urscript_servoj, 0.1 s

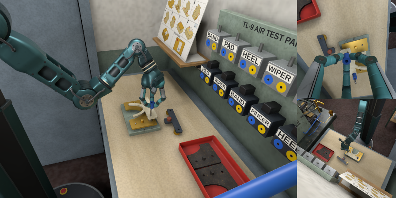R joints -33 29 101 -34 -103 -139, 497 195 161, 1 0 -100, -91 42 -1, 17, tips 0 -17 152, 15 8 152, -14 8 152. Torso joints 749. Base. Camera 519 -482 655, -5 82 -57, 100 7 1
servoj([-0.5684, 0.4981, 1.7713, -0.5940, -1.7958, -2.4179])
rq_move(226)
set_thumb([0.000, -0.017, 0.152])
set_index([0.015, 0.008, 0.152])
set_middle([-0.014, 0.008, 0.152])
set_torso([0.749])
set_base([0.000, 0.000, 0.0000])

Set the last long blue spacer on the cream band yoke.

servoj([-0.6080, 0.5125, 1.7498, -0.6083, -1.8095, -2.3874])
rq_move(252)
set_thumb([0.000, -0.012, 0.150])
set_index([0.005, 0.004, 0.148])
set_middle([-0.006, 0.003, 0.148])
set_base([0.000, 0.000, -0.0003])
